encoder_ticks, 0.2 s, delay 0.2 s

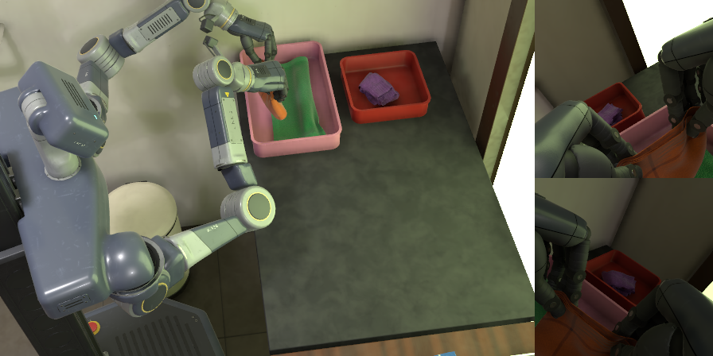R joints -25 80 -47 66 13 -92 68, 547 212 170, 22 25 -94, 97 -3 22, 0, tips 13 40 125, 22 51 126, 2 50 126, -12 47 121, -28 49 109. L joints 63 83 -59 79 101 -72 -9, 566 292 170, 9 -34 -94, -88 41 -23, 0, tips 19 -38 125, 22 -53 126, 5 -45 125, -13 -47 121, -28 -48 109. Torso joints 375. Base. Camera 74 -985 1429, 22 59 -78, 91 -40 -5
1762,2953,1511,2798,2200,997,2824,0,13,40,125,22,51,126,2,50,126,-12,47,121,-28,49,109,2770,2995,1374,2947,3194,1231,1951,0,19,-38,125,22,-53,126,5,-45,125,-13,-47,121,-28,-48,109,375,0,0,2048

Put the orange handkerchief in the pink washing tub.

1765,2890,1502,2765,2186,1068,2849,0,20,73,108,19,30,116,5,38,120,-12,47,121,-28,50,109,2750,2949,1320,2900,3174,1256,1890,0,18,-64,115,20,-36,119,4,-41,122,-13,-48,121,-28,-48,109,374,0,0,2048
